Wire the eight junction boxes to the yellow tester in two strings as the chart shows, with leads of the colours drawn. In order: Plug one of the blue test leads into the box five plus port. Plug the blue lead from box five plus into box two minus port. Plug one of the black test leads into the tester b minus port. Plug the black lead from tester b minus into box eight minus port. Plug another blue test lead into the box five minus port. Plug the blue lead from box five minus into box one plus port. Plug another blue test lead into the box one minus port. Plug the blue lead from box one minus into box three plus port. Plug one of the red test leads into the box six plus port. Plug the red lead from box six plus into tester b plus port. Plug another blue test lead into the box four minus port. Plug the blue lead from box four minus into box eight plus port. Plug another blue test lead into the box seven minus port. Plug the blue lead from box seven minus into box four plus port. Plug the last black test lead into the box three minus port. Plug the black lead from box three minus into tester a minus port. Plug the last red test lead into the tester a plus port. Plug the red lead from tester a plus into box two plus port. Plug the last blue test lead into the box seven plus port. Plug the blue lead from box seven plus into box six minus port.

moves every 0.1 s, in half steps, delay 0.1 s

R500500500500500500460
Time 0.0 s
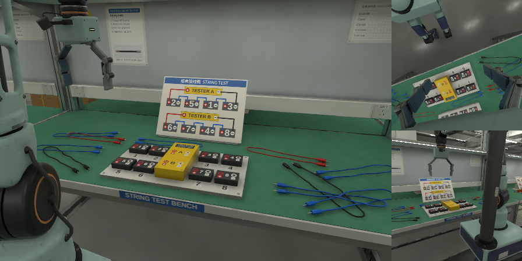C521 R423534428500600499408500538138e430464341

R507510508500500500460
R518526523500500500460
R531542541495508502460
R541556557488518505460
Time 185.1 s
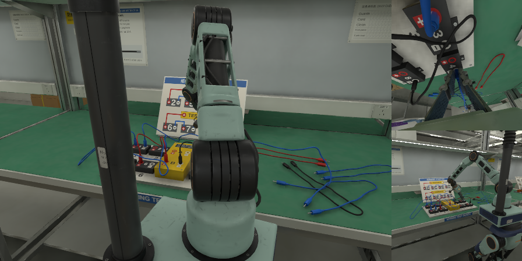C521 R538607473556581484528500596012e509495417

R500496500
R500496500
hold
R500496500500500500511
hold
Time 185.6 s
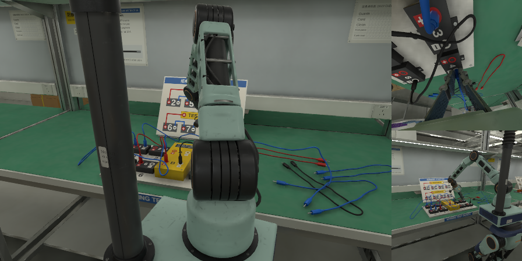C521 R538607473555582484528500596012e510494416

hold
hold
R497498501500500500505
R489474503
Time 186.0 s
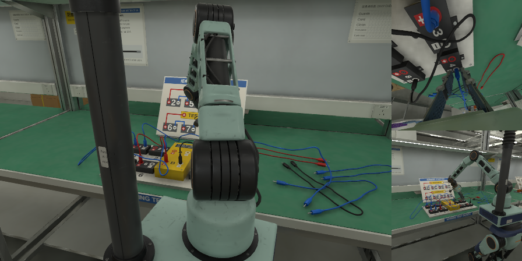C521 R538607473555582484528500596023e510494416

R479446505
R475414505501500503500
R479394501503502508500e512456454
R505390487508504524500
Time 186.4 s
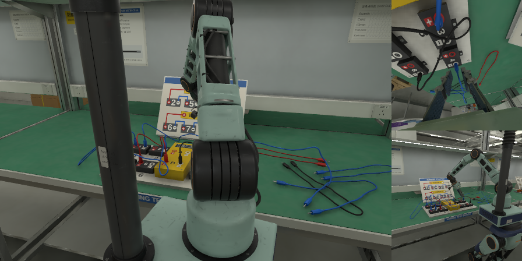C521 R533593474554583485528500596028e510487409

R536398469510504541500
R565426448514506552500
R583456435517506558500
R594482427519506559500
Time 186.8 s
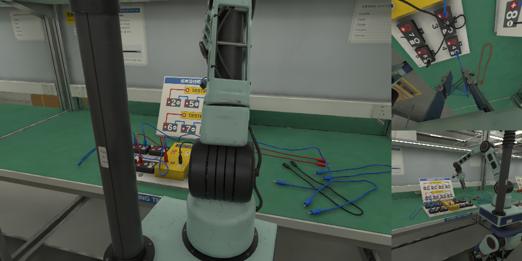C521 R540575468530595490530500595028e520475393

R597492424520506557500
R595498425518506557500
R594500427518506557500
R598508427520506557500
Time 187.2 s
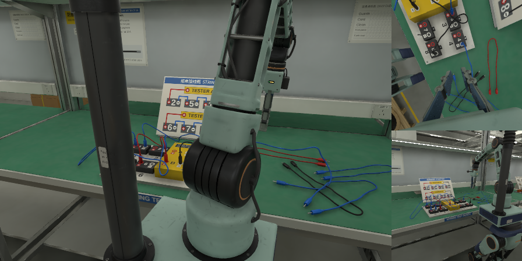C521 R560571452487599505534500594028e532470375

R594520427521506556500
R583544435522506554500e629560485
R573568441524506555500e647584485
R557594455523506552500
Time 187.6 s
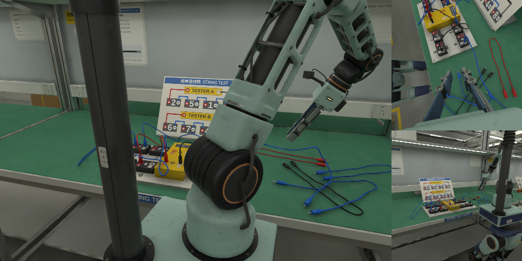C521 R580575437449583522539500592028e555478372

R538608470518504543500
R516602481510502528500
R503586490505502512500
R491560500
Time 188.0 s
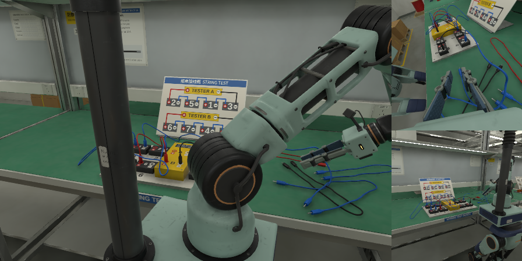C521 R590596430426558534542500591028e581501370

R486536506
R490518506
R496508503
R500502500500500500500
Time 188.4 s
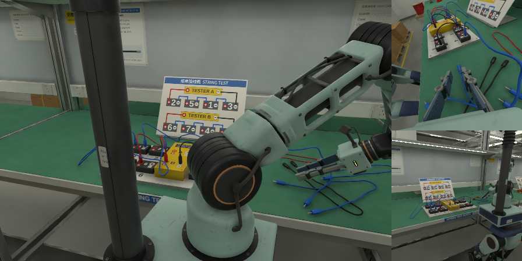C521 R587606430426557535542500591028e584506371

hold
hold
R483512511
R466524523
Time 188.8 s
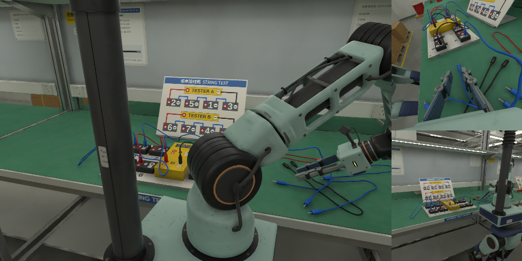C521 R588606430426557535542500591028e585506371

R459530528500498500500
R462534526
R472536519
R481534511
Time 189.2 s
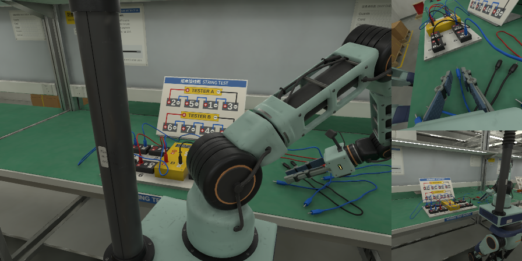C521 R580612435425557534542500591028e584507375

R488526505
R491520504
R495514502
R496514503498500499472
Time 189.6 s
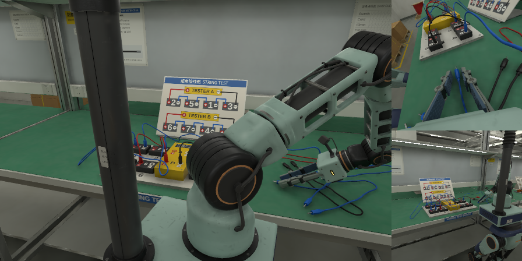C521 R577617437425557534542500591028e585510377

hold
hold
hold
R498512504
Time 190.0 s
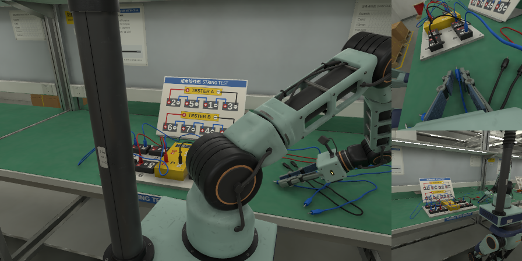C521 R576617437425557534541501591014e585510377

hold
hold
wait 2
R498508504
R498492504
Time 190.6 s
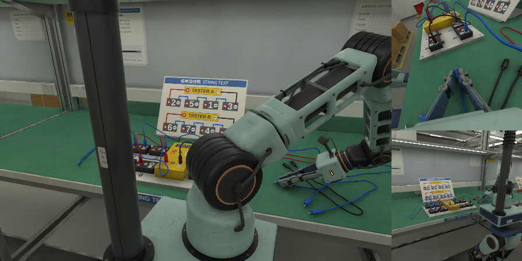C521 R576617437425557534542501591012e585510377

R498468504499500497500
R491438500497498489500
R485422494492494480500
R479424496488490471500
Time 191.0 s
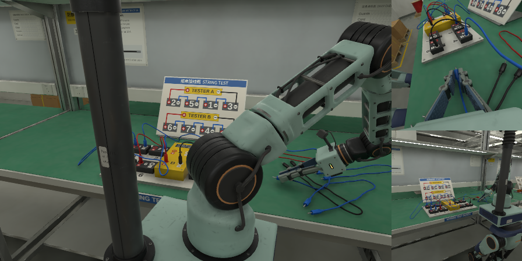C521 R576611437427560533541500591012e581503376

R479434498484488465500
R474440498484488460500
R469444495484488460500
R460452491486490461500
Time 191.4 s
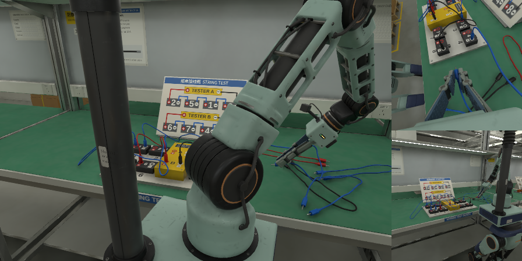C521 R571596437443580521534499594012e560483376

R452460489487490460500
R444470487487488460500
R439480487489488461500
R438490486490488459500
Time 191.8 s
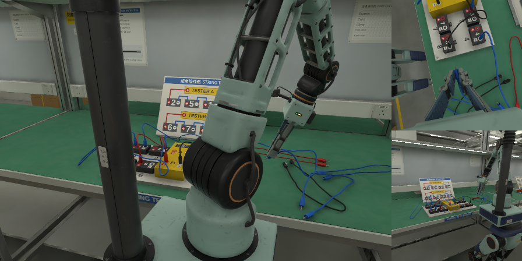C521 R560587434470595509526500596012e536470371

R434496484490488459500
R433500486490488459500
R436502490491490460500
R434502493494490459500
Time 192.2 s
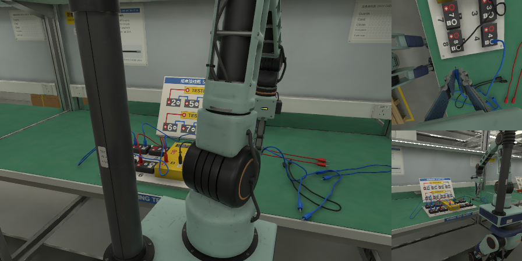C521 R546586431500600500517500598012e520465363

R433504499494490459500
R436504510494490459500
R440506521496490460500
R443506536498490461500
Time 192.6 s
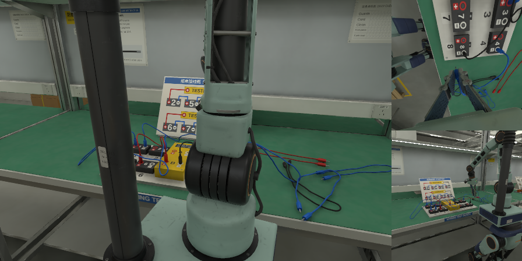C521 R532586430532595497509500600012e514465364

R447508547499490463500
R451520551499494475500e490536598
R459534544500496487500e491538588
R480548526e495530563
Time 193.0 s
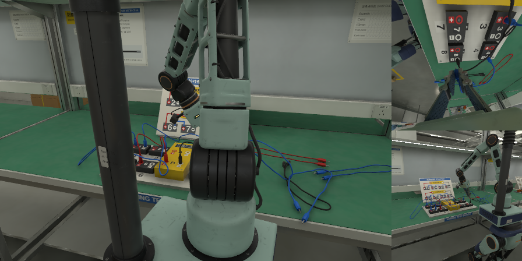C521 R520589439556583498503501600012e511470384

R494554508
R500544500
R499530497
R501516498
